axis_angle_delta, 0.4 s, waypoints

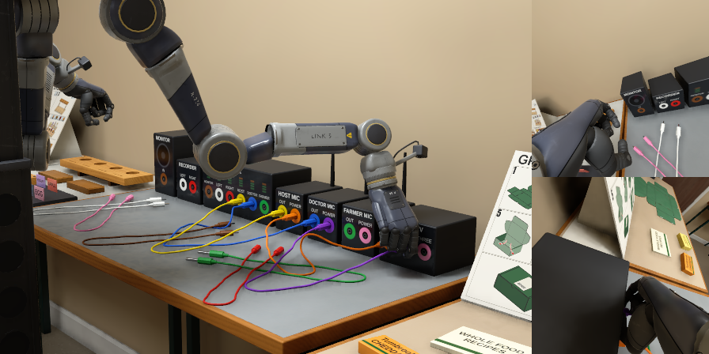R 521 -457 34, 20 24 -95, -27 -92 -29, 0, tips 14 36 105, 18 57 108, 7 45 62, -10 43 56, -22 42 51. L 354 419 214, 21 -13 -97, -92 -36 -15, 12, tips 17 -28 106, 17 -66 108, 6 -43 74, -10 -40 66, -21 -39 60. Base. Camera -680 -1477 504, 63 75 -20, 77 -64 0

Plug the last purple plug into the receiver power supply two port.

right position: 0.0 0.0 0.0; rotation: 0.87 -0.48 -0.06 0.5; thumb: 0.4 1.2 -0.6; index: 0.3 -1.3 -0.8; middle: 0.0 0.0 0.0; ring: 0.0 0.0 0.0; little: 0.1 -0.1 0.0
left position: 0.4 0.1 -1.0; rotation: -0.05 0.06 1.00 6.7; gripper: 1.2; thumb: 0.0 0.0 0.0; index: 0.0 0.0 0.0; middle: 0.0 0.0 0.1; ring: 0.0 0.0 -0.1; little: 0.0 0.0 -0.1
base: 0.0 0.0 0.1
